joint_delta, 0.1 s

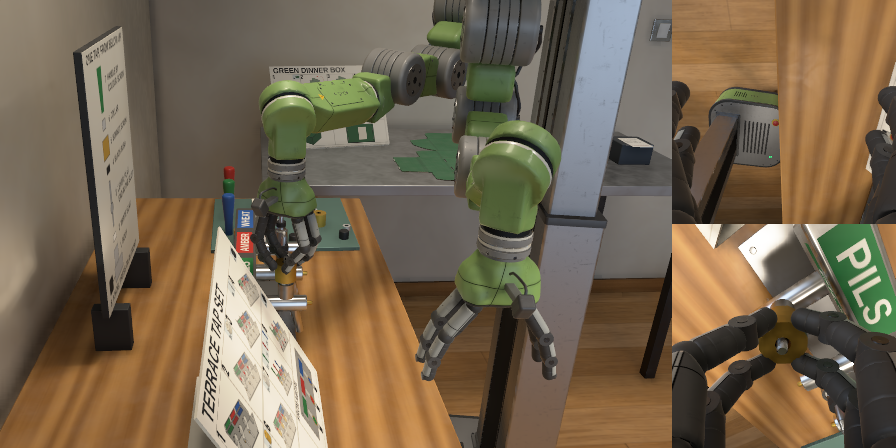R joints -57 43 39 12 142 115 -139, 400 304 161, 0 0 -100, 93 -37 0, 9, tips 19 -12 145, 18 13 146, -18 13 145, -18 -15 146. L joints 85 -21 85 51 115 154 -143, 115 596 188, 0 0 -100, 99 13 0, 126, tips 18 74 147, 18 -74 147, -18 -74 147, -18 74 147. Torso joints 756. Base. Camera 278 1280 648, 4 -92 -39, -100 -6 4

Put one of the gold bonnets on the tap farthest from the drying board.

R500497495504504493504491t498510496i501480490m501480490r501520491 L500499500500500500500500 B500500500
